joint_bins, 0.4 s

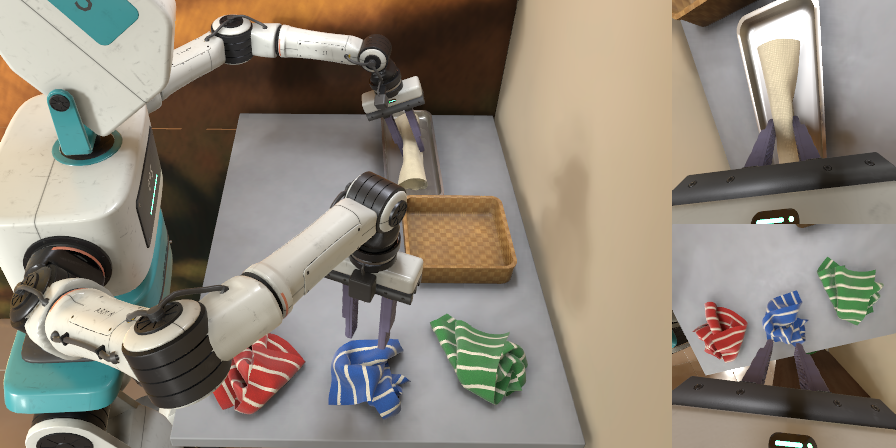R joints 129 42 -118 95 -62 89 -16, 467 -238 152, -1 0 -100, 87 -49 0, 40. L joints 93 47 -96 65 -91 67 -78, 660 373 28, 37 -4 -93, -92 11 -37, 30. Torso joints 302. Base. Camera 357 -829 938, 8 72 -68, 99 -10 0

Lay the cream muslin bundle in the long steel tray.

128 128 128 128 128 128 128 80 127 128 128 128 128 127 128 80 128 128 128 128
